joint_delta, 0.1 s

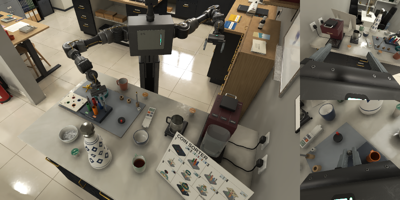R joints 76 69 -81 110 -43 -14 -84, 597 -368 128, 63 32 -70, 45 -89 0, 15. L joints 80 128 -62 144 -24 16 -80, 338 432 361, 84 -41 -36, -46 -88 -8, 110. Torso joints 807. Base. Camera 1453 -108 1090, -67 5 -74, 8 100 0

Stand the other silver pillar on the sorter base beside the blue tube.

R493500498498509497494485 B500500500
